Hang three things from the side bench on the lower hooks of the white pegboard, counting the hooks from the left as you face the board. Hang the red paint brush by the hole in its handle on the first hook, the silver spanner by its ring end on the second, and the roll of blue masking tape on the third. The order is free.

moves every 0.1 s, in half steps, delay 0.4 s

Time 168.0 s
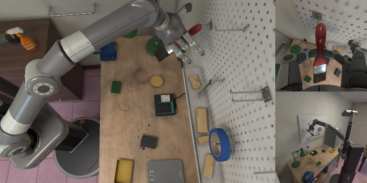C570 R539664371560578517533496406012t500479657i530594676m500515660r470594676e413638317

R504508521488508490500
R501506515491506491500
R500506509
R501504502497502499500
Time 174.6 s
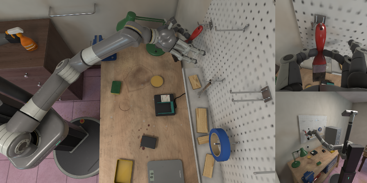C570 R551680380594532514517492402013t500478659i530594676m500515659r470594676e403709356

R517504503503500492500
R512504501
R506502499
hold
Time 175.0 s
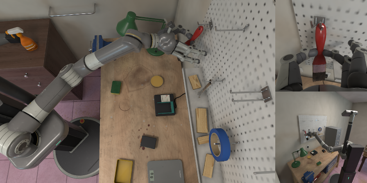C570 R554681381597521516517495402013t500478659i530594676m500515659r470594676e403717355

hold
hold
Rt500507497m500487491
R500502500t500499500m500499500
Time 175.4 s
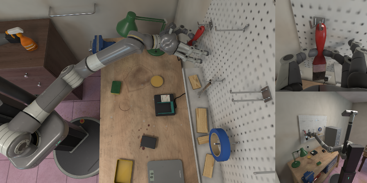C570 R555681381597519516517495402013t500478659i530594676m500515659r470594676e404717354

Rt500498500m500501500
Rt500497500m500503500
Rt500496500m500504500
Rt500493500i500509496m500510500r500509496
Rt500492499i500519490m500513500r500519490
R500498500t500494499i500520489r500518490
